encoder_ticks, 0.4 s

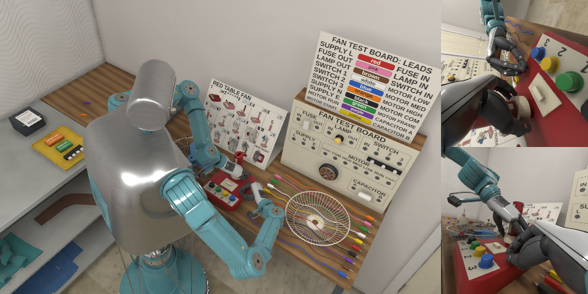R joints 26 42 -47 87 130 -47 -63, 394 -92 53, -23 72 -66, 57 65 51, 0, tips 14 40 123, 22 50 125, 4 50 124. L joints 84 12 -118 113 14 -73 56, 427 -8 67, 49 29 -82, -51 86 1, 63, tips 15 -7 124, 22 -86 125, 4 -86 126. Torso joints 350. Base. Camera -235 -810 1281, 41 57 -71, 83 -56 2
2340,2522,1515,3040,3531,1514,1328,0,14,40,123,22,50,125,4,50,124,3003,2183,700,3330,2211,1222,2688,63,15,-7,124,22,-86,125,4,-86,126,350,0,0,2048

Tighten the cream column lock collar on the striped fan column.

2342,2520,1512,3036,3527,1514,1329,0,15,43,123,21,48,125,4,50,124,2896,2062,819,3179,2286,936,2797,62,15,-9,124,22,-85,125,4,-84,126,349,0,0,2048
